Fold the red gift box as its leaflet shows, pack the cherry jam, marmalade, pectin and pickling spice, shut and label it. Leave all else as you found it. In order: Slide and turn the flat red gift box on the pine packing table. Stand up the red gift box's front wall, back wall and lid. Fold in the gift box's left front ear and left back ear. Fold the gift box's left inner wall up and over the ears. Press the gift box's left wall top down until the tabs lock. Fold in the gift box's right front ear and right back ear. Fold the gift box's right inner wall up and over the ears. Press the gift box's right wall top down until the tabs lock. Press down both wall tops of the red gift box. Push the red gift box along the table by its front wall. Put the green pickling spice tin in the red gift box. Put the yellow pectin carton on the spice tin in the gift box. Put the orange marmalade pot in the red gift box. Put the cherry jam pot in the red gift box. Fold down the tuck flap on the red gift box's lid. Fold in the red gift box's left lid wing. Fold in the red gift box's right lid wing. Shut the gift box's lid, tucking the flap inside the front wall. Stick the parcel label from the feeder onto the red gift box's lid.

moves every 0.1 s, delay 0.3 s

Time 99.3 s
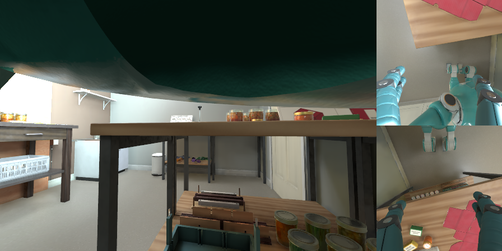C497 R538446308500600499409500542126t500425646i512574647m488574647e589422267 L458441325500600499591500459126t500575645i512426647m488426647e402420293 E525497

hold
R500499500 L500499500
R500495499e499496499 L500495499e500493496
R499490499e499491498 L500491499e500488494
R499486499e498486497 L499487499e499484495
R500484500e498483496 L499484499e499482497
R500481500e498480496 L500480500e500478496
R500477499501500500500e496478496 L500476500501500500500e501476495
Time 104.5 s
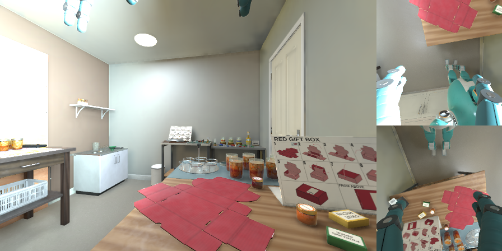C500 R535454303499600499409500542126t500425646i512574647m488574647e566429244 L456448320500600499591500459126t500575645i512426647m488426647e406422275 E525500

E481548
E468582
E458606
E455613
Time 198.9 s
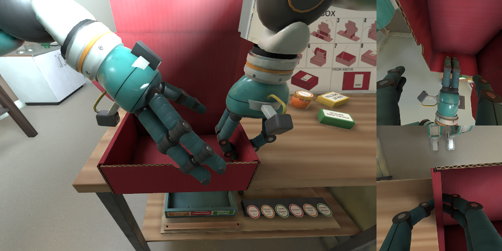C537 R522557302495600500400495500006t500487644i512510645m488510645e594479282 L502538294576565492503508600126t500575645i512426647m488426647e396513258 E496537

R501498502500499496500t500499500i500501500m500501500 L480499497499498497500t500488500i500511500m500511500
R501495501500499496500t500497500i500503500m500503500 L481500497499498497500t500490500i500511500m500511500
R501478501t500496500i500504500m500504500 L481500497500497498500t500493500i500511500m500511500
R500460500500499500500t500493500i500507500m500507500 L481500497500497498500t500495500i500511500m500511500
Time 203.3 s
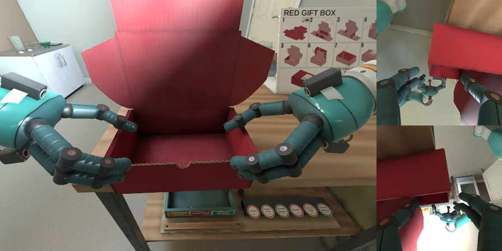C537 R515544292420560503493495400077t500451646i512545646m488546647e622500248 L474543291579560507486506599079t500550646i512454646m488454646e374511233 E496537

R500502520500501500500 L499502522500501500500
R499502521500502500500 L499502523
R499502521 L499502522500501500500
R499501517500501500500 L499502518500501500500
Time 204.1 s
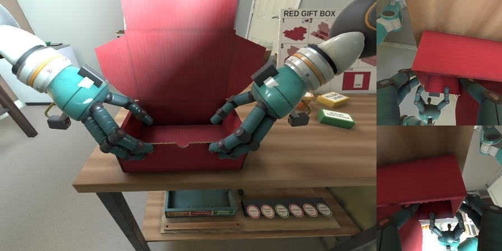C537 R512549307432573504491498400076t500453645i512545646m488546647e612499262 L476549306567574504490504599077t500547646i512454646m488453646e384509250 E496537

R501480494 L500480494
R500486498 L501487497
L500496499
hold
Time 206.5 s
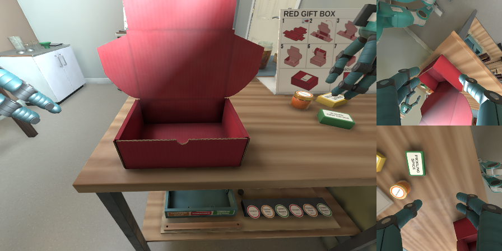C537 R581535330487599504459499409066t500458645i512541647m488541647e621473261 L443531300563577500449542575077t500547646i512454646m488453646e366490236 E496537

R522535508500501498500
R513528505
R506516503
hold
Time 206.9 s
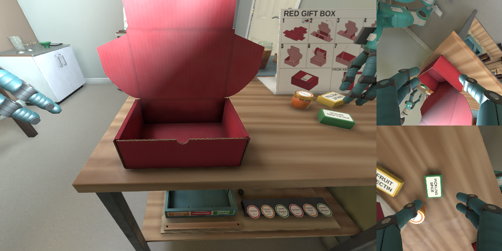C537 R598542336499600500454499411066t500458645i512541647m488541647e617476265 L443531300563577499449542575077t500547646i512454646m488453646e366490236 E496537

R500500500
hold
hold
hold
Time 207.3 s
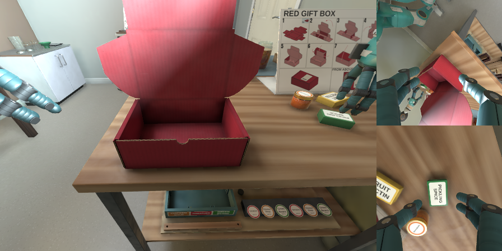C537 R602550338500600500453500412066t500458645i512541647m488541647e615479266 L443531300563577500449542575077t500547646i512454646m488453646e366490236 E496537

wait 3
R502511500t500502500i500498500m500498500
R504521500t500506500i500495500m500495500
R503527500t500503500i500498500m500498500
R501524501t500506500i500495500m500495500
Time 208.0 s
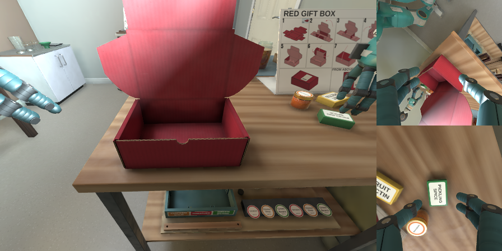C537 R602550338500600500453500412066t500458645i512541647m488541647e616479266 L443531300563577500449542575077t500547646i512454646m488453646e366490236 E496537

R501517500t500505500i500495500m500495500 L500500500
R500509500t500505500m500495500
R500503500t500505500i500495500m500495500
R500501500t500505500i500495500m500495500
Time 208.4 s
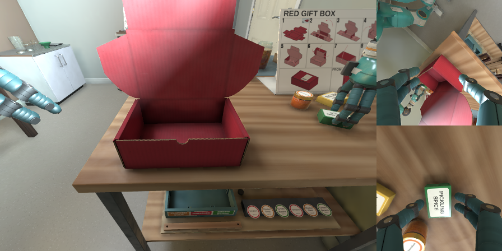C537 R603561338500600500453500412057t500463646i512537647m488537647e614484266 L443531300563577499449542575077t500547646i512454646m488453646e366490236 E496537

Rt500505500i500495500m500495500
Rt500503500i500498500m500498500
R500501500t500508498i500495499m500495499
Rt500513497i500491498m500491498
Rt500514496i500490498m500490498
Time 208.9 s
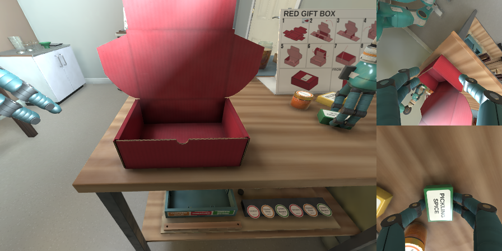C537 R603562338500600500453500412046t500468646i512532647m488532647e613485267 L443531300563577499449542575077t500547646i512454646m488453646e366490236 E496537

Rt500514497i500489498m500489498
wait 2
R500496500
R500488500
R500470500
R499455500
R492451498500502500500e506474498
R481456496500504500500
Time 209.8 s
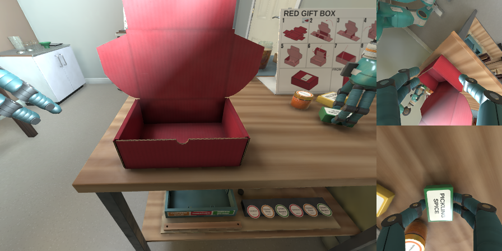C537 R603559338500600500453500412045t500469646i512531647m488531647e614484266 L443531300563577499449542575077t500547646i512454646m488453646e366490236 E496537

R467471493499509500500
R456487491499514500500
R450496490500515500500
R449498490500515500500
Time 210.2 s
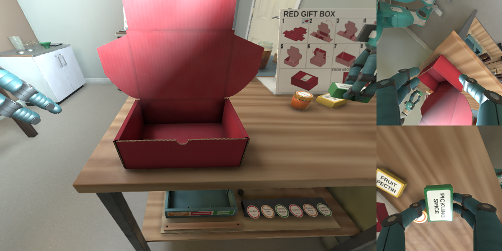C537 R597540337500600501449500414045t500469646i512531647m488531647e617475265 L443531300563577500449542575077t500547646i512454646m488453646e366490236 E496537

R449500490500515501500
R448501489500515501500
R448501489500515500500e483503515
R449500490499515500500
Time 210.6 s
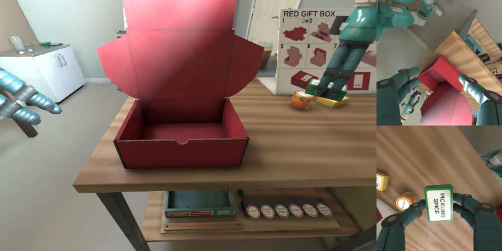C537 R579538333500600500434500425045t500469646i512531647m488531647e614475268 L443531300563577499449542575077t500547646i512454646m488453646e366490236 E496537

R449500490499514500500
R449500489500514501500
R449501489500515501500
R449500490500515500500
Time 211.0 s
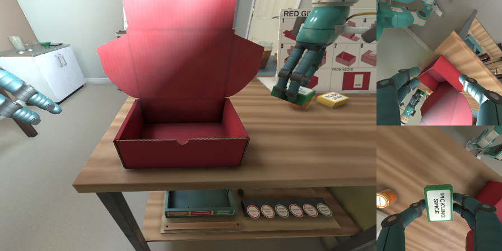C537 R554538329500600500418500443045t500469646i512531647m488531647e607477274 L443531300563577499449542575077t500547646i512454646m488453646e366490236 E496537

R449500490500515500500
R449501489500515500500
R449501489500515500500
R450500490500514500500e462501512
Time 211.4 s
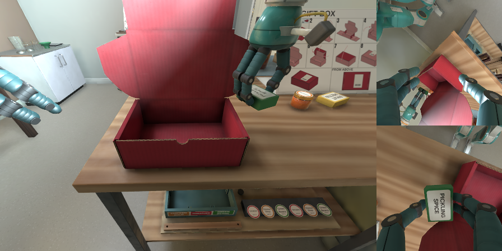C537 R535538325500600500408500460045t500469646i512531647m488531647e595480282 L443531300563577499449542575077t500547646i512454646m488453646e366490236 E496537

R449500490500514501500
R451500489500514501500
R460501491500512500500
R471500494500509500500
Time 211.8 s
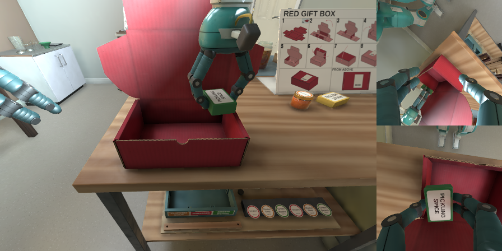C537 R510538320500600500401500483045t500469646i512531647m488531647e579482288 L443531300563577500449542575077t500547646i512454646m488453646e366490236 E496537

R485499497
hold
hold
hold
